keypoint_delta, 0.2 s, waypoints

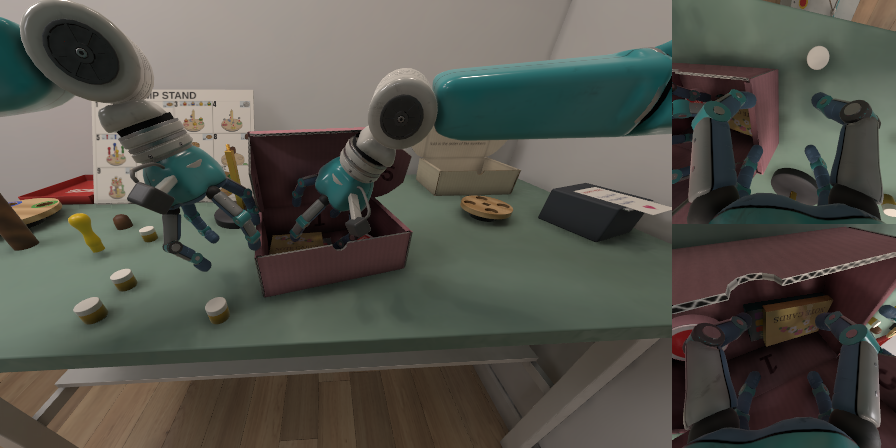R -32 190 334, -48 83 28, -67 -56 49, 90, tips 0 -52 123, 51 0 123, 0 51 123, -51 0 123. L -150 178 266, 29 95 8, -44 21 -87, 80, tips 0 47 123, 47 0 123, 0 -46 123, -46 0 123. Base. Head -3 30. Camera 1103, 0 50 87, 100 0 0

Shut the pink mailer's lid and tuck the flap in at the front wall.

R497497516508501455496518473t500500500i500500500m500500500r500500500 L503513500497497509485508484t500500500i493500502m500506501r499500500 B500500500
